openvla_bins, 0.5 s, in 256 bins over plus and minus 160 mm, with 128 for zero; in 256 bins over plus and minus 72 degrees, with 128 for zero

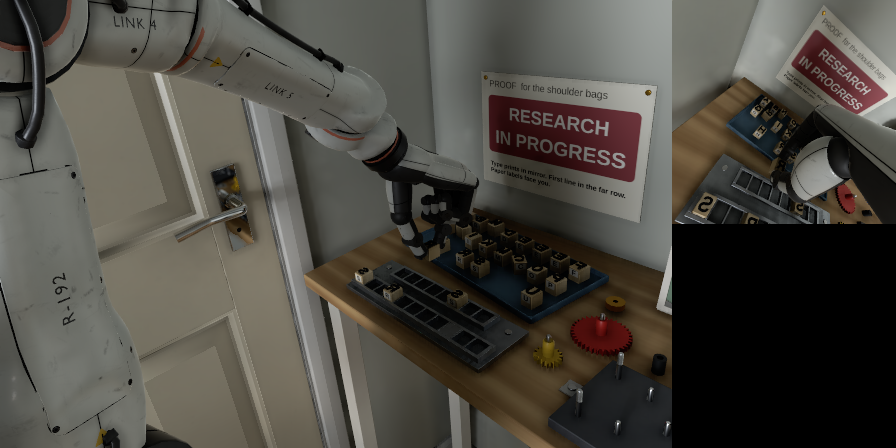R 149 29 820, 16 88 45, 82 -37 43, 6, tips 22 47 176, 22 87 178, 10 62 91, -14 59 81, -31 59 73. Camera 494, -15 -88 -45

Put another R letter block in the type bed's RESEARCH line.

118 144 119 127 125 126 0 128 128 128 128 128 128 128 129 127 128 129 127 128 129 127
